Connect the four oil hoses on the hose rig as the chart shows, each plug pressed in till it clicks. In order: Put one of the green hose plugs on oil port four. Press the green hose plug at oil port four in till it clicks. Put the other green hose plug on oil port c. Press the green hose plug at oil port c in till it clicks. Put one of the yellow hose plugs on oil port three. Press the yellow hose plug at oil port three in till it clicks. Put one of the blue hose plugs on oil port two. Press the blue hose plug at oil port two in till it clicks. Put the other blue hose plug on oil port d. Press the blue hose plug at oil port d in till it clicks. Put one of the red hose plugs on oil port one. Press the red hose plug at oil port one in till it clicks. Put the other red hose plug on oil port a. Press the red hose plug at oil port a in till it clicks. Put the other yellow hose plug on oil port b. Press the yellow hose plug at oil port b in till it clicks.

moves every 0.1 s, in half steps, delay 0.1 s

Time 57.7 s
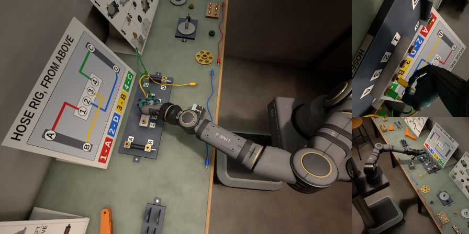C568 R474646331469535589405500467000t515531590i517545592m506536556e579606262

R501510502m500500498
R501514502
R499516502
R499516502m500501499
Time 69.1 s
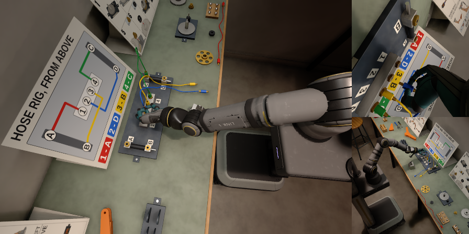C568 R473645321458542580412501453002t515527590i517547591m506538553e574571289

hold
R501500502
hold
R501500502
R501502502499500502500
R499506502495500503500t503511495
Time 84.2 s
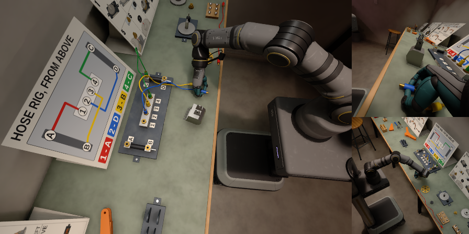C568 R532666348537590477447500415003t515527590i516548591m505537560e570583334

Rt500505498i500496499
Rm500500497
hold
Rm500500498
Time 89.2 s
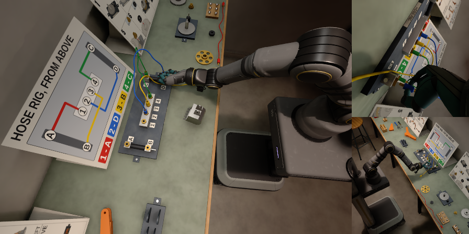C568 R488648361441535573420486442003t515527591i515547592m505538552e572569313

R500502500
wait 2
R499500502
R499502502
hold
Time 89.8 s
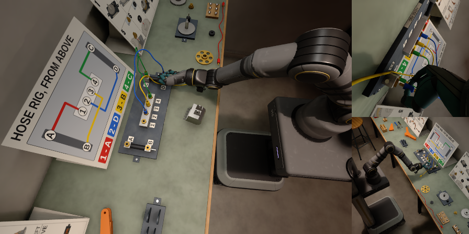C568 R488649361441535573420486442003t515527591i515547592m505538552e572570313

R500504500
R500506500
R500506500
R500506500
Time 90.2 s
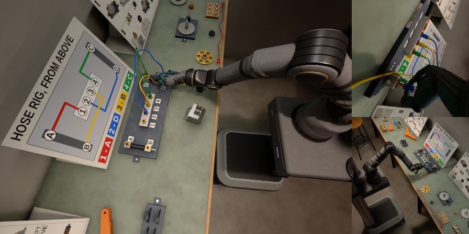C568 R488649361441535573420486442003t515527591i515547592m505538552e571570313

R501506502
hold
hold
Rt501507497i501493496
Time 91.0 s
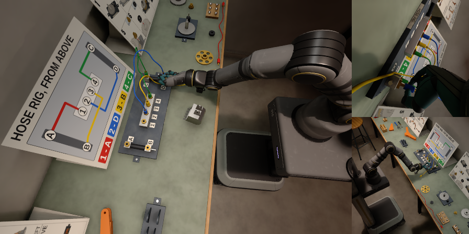C568 R488650361441535573420486442003t514527590i516547592m505538552e571571313

R502506501i501489493
R502510501
R502512501
R503514503
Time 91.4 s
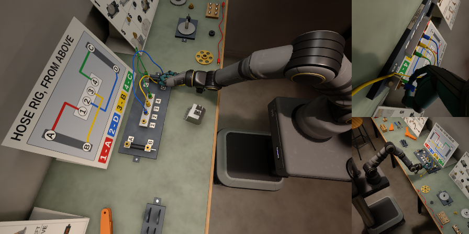C568 R488651361441535573420486442002t514528590i518547591m505538552e571571313

R503514503
hold
hold
R503510503t505511495
hold
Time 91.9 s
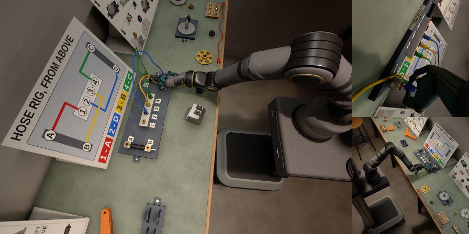C568 R488651361441535573420485442002t512528590i518547591m505538552e570572313

hold
R503510505
R506510507
hold
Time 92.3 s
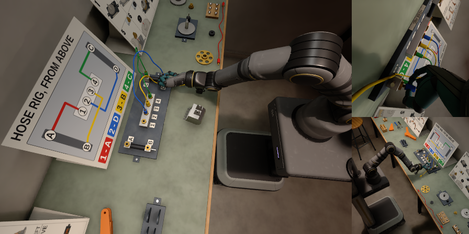C568 R488651361440535572420485441002t513528590i518547591m505538552e570572313

R506510507
R506512507t506511495
hold
hold
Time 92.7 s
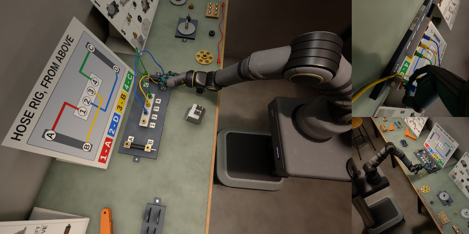C568 R489651361440535572420485441002t514528590i518547591m505538552e570572313

hold
hold
hold
R501508504t503509496i499490495
R501504504t501504498i499496498
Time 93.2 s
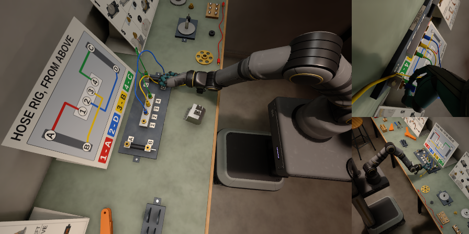C568 R489651361440535572420485442002t515528590i518547591m505538552e570572314

R501502502t500499500i501500500
R501500502t500499500i501501500
Rt500498500i501501500
R498496501t501498500i501502500
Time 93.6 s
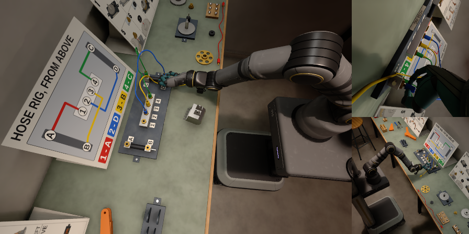C568 R489652361441535573420486442004t514526590i518549592m505538552e570572313

R498488501504500493500t500495501i500505500m500500501
R498480501509500487500t500496500i498506500m500499505
R498474501512500482500t500499500m500498506
R498474499512500482500i498502500m500499506
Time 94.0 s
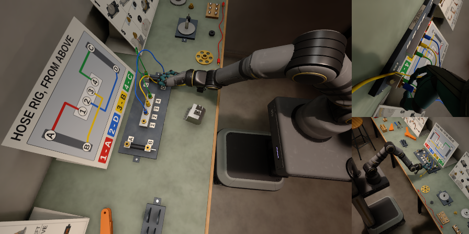C568 R489650361442535573420490441011t514522591i518554592m505538554e571570313

R498480501509500487500i498500500m500500505
Rt500501500
Rm500500502
hold
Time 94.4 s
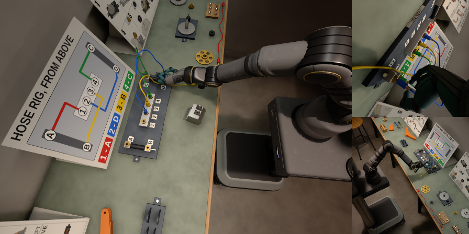C568 R489647361445535575419500441010t514523591i515555592m505537561e574567311

Rm500500501
Rt500502500i500497500
R501500502t500505500i500495500
R503500503i500495500
Ri501495500
Ri501495500
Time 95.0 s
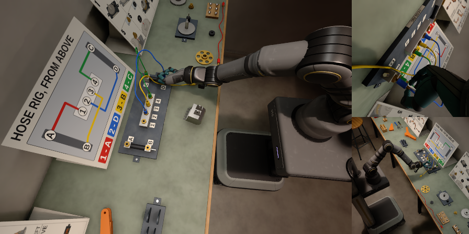C568 R489647361445535576419500441004t514527591i515551592m505536562e574567311

Rt500501500i501495500
Rt500502500i500495500
Rt500504500i500495499
Rt500500499i500499499
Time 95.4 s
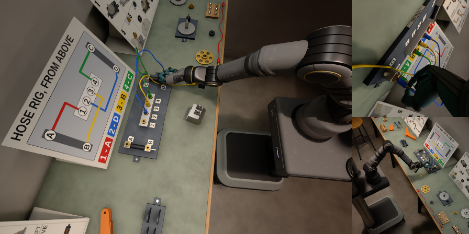C568 R489647361445535576419500441000t515529591i516546592m505536562e574567311

Rt501503498i501496497m500500499
Rt501506497i502493496m500500497
Rt501507497
Rm500500497
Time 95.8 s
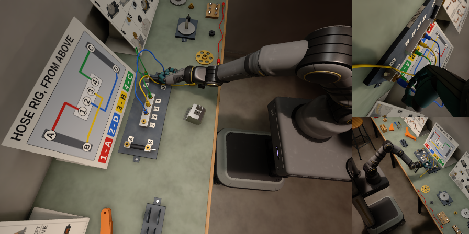C568 R489647361445535576419500441000t515530590i517544592m505536561e574567311

Rm500500497
hold
Rm500500497
R499502498
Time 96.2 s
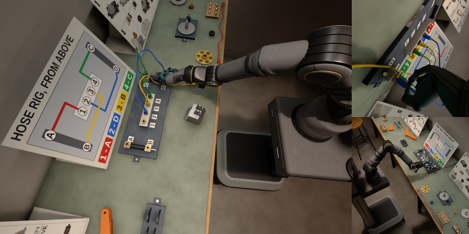C568 R489646361445535575419500441000t515530590i518544592m505537557e574567311

R498506499
R498508499m500500498
R500512500
R501516502
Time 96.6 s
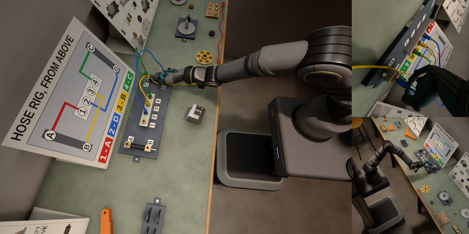C568 R488646361445535576419500441000t515530590i518544592m505537555e574567311

R502518501m500501499
R502520501
R502522501
R502524501
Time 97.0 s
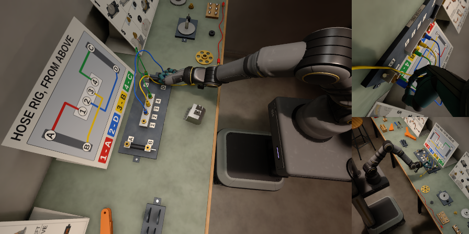C568 R488647361444535575419499441000t515530590i518544592m505537553e573568311

hold
hold
hold
R502510501
R502506501t500501499i499499499m500499503
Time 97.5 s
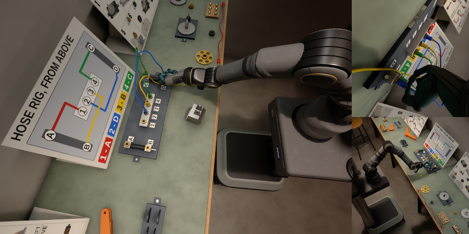C568 R488648361444535575419499441000t515530590i518544591m505538553e573568311

R502500501t500495501i498507500m500500505
R501496502t500492500i498512500m500498507
R501492502t500492500i498513500m500499506
R500490500t500496500i498508500m500500504
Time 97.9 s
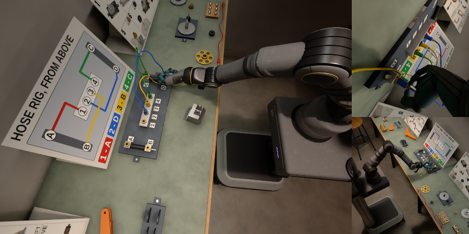C568 R488648361445536575419500441007t515524590i516553591m505536559e573568311

R505490497i498502500m500501502
R508488490
R517478479498500499500
R527470470496502499500
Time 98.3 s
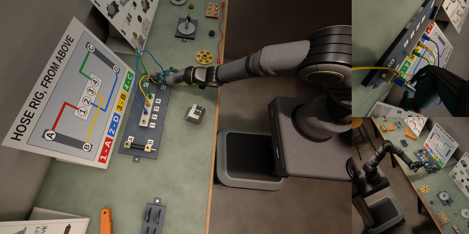C568 R489646360445535575419500441012t515522590i514557591m505536562e574566310

R544460464485504500500
R559456464474506503500
R573454473454506508500
R584458482439508514500
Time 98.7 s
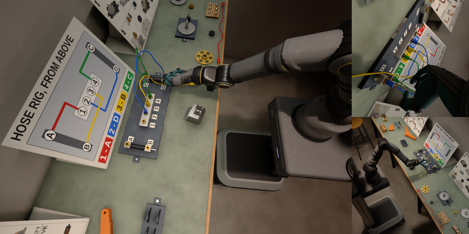C568 R497639354446543573418494443012t515522590i514557591m505537562e582558309

R591464501428506519500
R594470519423502522500
R591478540421498521500
R589486557420494519500
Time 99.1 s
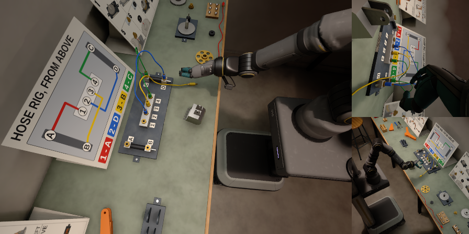C568 R513634354443563552419464455012t515522590i514557591m505537562e596549314

R584494569422492510500
R584498577425488499500
R581500580430486485500
R582500584435486473500e489524552
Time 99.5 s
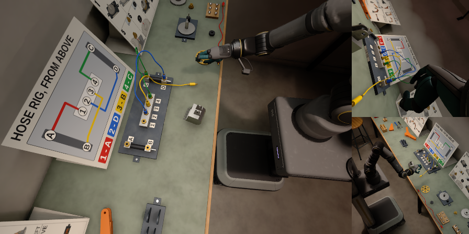C568 R527633364438576517423443472012t515522590i514557591m505537562e600549324

R576504586440490462500
R570510585446492450500
R561520590449496441500
R553532592450500436500
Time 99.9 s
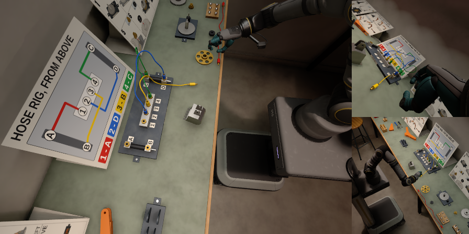C568 R540634378458589485412455485012t515522590i514557591m505537562e597553332

R543542594451504438500
R536550592454506442500
R531556581459508453500
R525562566466510465500
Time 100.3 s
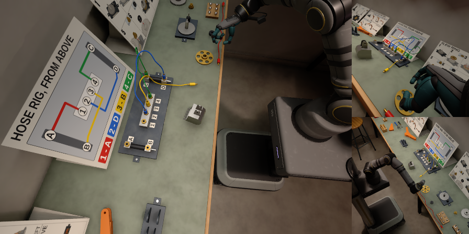C568 R549641393491591459401488494012t515522590i514557591m505537562e590567346

R518564545474508480500
R509560527483506492500
R504548514
R501532504498502501500
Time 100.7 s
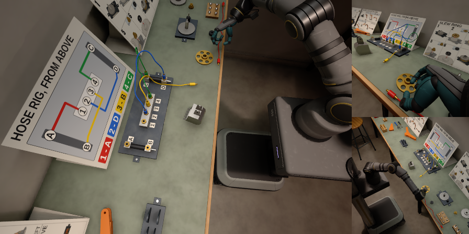C568 R552652401500584446400500499012t515522590i514557591m505537562e589583357

R500518500
hold
hold
hold
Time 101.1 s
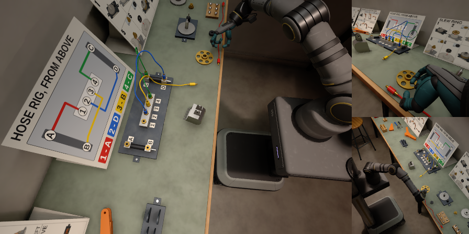C568 R552655401500584445400500500012t515522590i514557591m505537562e590586359

hold
R500502492501500502500
R499508482502500506500
R500518467501500512500
R501526454502500516500
R502530454502500516500
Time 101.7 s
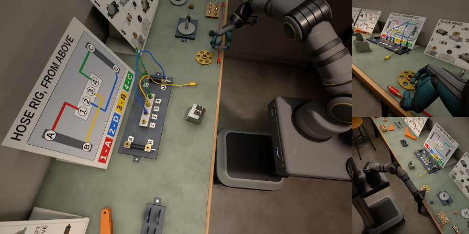C568 R552656398497584446400497500012t515522590i514557591m505537562e589584357

R502532458501500512500
R499532473
R498530484501498504500
R498524494
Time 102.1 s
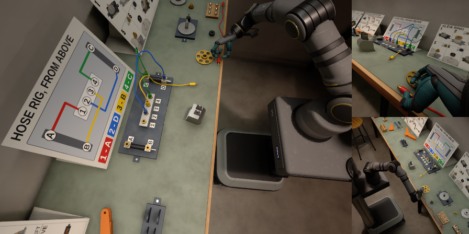C568 R553662391490584446401489500012t515522590i514557591m505537562e588582356

R499516496
hold
hold
R500500500
